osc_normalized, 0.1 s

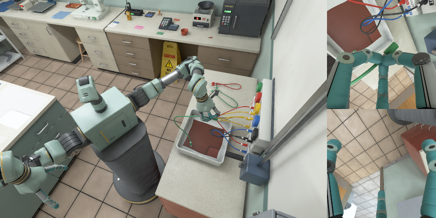R 218 -344 441, 0 0 -100, 57 82 0, 142, tips 0 -82 147, 71 41 147, -71 41 147. L 407 422 332, 36 15 -92, 83 40 39, 1, tips 0 9 131, 8 -1 134, -8 0 135. Base. Camera 679 -77 1132, -50 35 -79, 66 75 -8

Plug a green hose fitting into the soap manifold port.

[0.000, 0.000, 0.000, 0.000, 0.000, 0.000, -1.00, 0.000, 0.000, 0.000, 0.000, 0.000, 0.000, 0.000, 0.000, 0.000, 0.036, 0.063, -0.073, 0.003, -0.013, -0.046, 1.00, 0.000, 0.000, 0.000, 0.000, 0.000, 0.000, 0.000, 0.000, 0.000, 0.000, 0.000, 0.000]
